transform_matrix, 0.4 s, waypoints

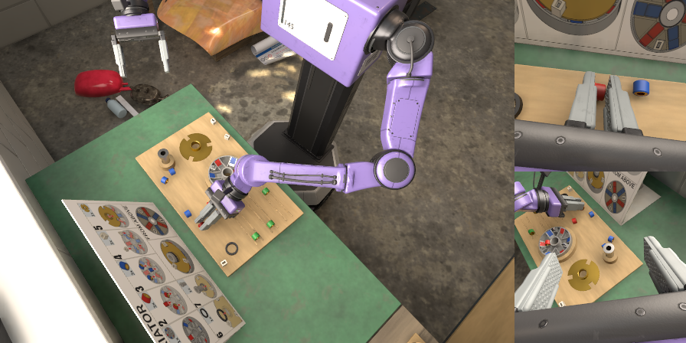R 510 -210 1068, 48 64 -59, 80 -60 0, 94. L 646 103 823, 76 -15 -63, -19 -98 0, 15. Base. Camera 791 377 1714, -36 -27 -89, -67 74 5
right matrix: 0.354 0.801 0.483 0.510 0.478 -0.599 0.642 -0.210 0.804 0.004 -0.595 1.068; gripper: 0.094
left matrix: 0.615 -0.194 0.765 0.646 -0.119 -0.981 -0.153 0.103 0.780 0.003 -0.626 0.823; gripper: 0.015
base: 0.000 0.000 0.000

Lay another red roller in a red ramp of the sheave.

left matrix: 0.624 -0.086 0.776 0.622 -0.051 -0.996 -0.069 0.093 0.780 0.003 -0.626 0.853; gripper: 0.013
